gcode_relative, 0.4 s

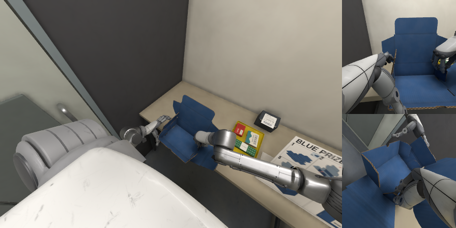R 472 104 845, 25 -8 -96, -6 99 -10, 0, tips 17 40 134, 26 53 134, 6 54 134, -12 53 130. L 385 313 870, 38 -52 -77, -93 -21 -32, 104, tips 6 39 115, 24 -143 111, 7 -143 112, -12 -143 108. Base. Head 39 50. Camera 112 50 1506, 50 41 -77, 63 -78 0

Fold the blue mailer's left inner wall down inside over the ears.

T1 G91 G1 X0.0 Y0.3 Z0.0
T2 G91 G1 X8.1 Y7.0 Z4.8 A2.1 B-3.9 C-1.5 S103.7
T2 M100 (thumb) 1.1 -10.0 9.9
T2 M100 (index) 0.0 13.0 12.3
T2 M100 (middle) 0.0 13.7 12.3
T2 M100 (ring) 0.0 13.2 11.8
